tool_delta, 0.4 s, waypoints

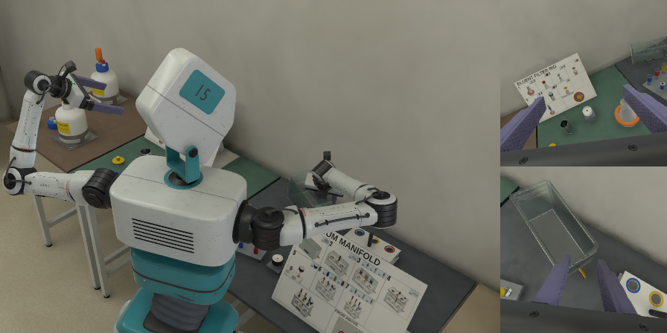R 296 1260 1547, 18 83 52, 95 0 -32, 44. L -442 910 1622, 65 51 57, 55 20 -81, 128. Base. Camera 1416, 1 59 81, 100 -2 0

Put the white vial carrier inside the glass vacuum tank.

R496537490471500543500 L500500500
